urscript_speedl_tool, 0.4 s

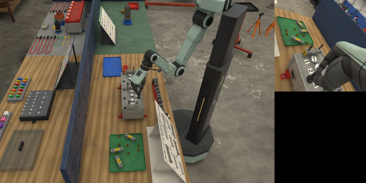R 29 1059 1169, 0 100 0, -74 1 -67, 2, tips 20 40 148, 21 70 150, 8 54 76, -13 52 68. Base. Camera 1247, 1 67 74, 100 -2 0

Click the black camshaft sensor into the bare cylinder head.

speedl(in_tool([0.001, 0.000, 0.009, 0.00, 0.00, 0.00]), a=5)
rq_move(255)
set_thumb([0.000, 0.000, 0.000])
set_index([0.000, 0.000, 0.000])
set_middle([0.000, 0.000, 0.000])
set_ring([0.000, 0.000, 0.000])
set_base([0.000, 0.000, 0.000])
